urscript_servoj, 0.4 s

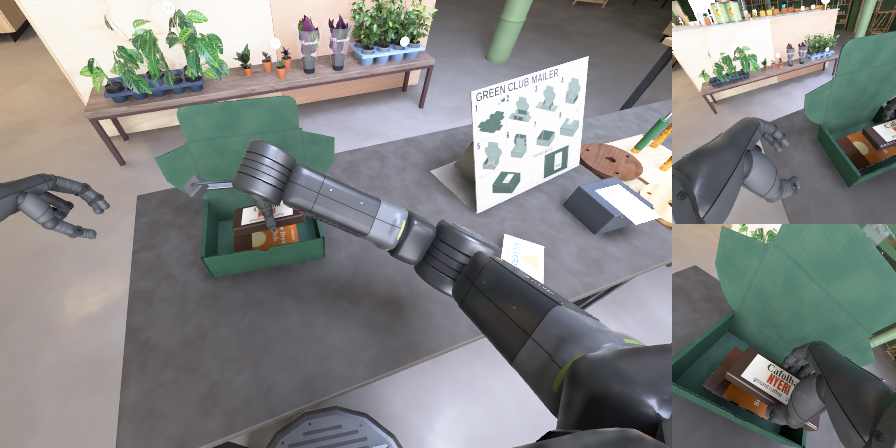R joints 59 5 -60 91 19 -95 60, 523 44 127, 1 0 -100, 100 2 1, 53, tips 15 11 125, 21 80 126, 4 79 125, -13 77 122, -28 76 109. L joints 63 77 -63 100 96 -45 28, 502 345 189, 1 -51 -86, -100 -3 1, 46, tips 15 -16 124, 24 -77 125, 7 -77 125, -10 -41 67, -22 -39 59. Torso joints 289. Base. Head -10 48. Camera 90 -11 595, 63 -12 -77, -17 -98 1
servoj([1.0269, 0.0907, -1.0453, 1.5945, 0.3343, -1.6650, 1.0400]) # right
rq_move(113) # right
set_thumb([0.015, 0.011, 0.125]) # right
set_index([0.021, 0.080, 0.126]) # right
set_middle([0.004, 0.079, 0.125]) # right
set_ring([-0.013, 0.077, 0.122]) # right
set_little([-0.028, 0.076, 0.109]) # right
servoj([1.1050, 1.3526, -1.0909, 1.7403, 1.6696, -0.7832, 0.4923]) # left
rq_move(133) # left
set_thumb([0.015, -0.016, 0.124]) # left
set_index([0.024, -0.077, 0.125]) # left
set_middle([0.007, -0.077, 0.125]) # left
set_ring([-0.010, -0.041, 0.067]) # left
set_little([-0.022, -0.039, 0.059]) # left
set_torso([0.289])
set_base([0.000, 0.000, 0.0000])
set_head([-0.1754, 0.8382])

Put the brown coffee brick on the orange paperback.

servoj([1.0560, 0.0082, -1.0621, 1.4331, 0.3236, -1.5746, 1.0175]) # right
rq_move(152) # right
set_thumb([0.015, 0.025, 0.123]) # right
set_index([0.021, 0.072, 0.125]) # right
set_middle([0.004, 0.074, 0.124]) # right
set_ring([-0.012, 0.075, 0.122]) # right
servoj([1.1044, 1.3526, -1.0917, 1.7433, 1.6655, -0.7811, 0.4968]) # left
set_thumb([0.015, -0.017, 0.124]) # left
set_ring([-0.010, -0.041, 0.066]) # left
set_little([-0.022, -0.039, 0.058]) # left
set_torso([0.290])
set_base([0.000, 0.000, 0.0001])
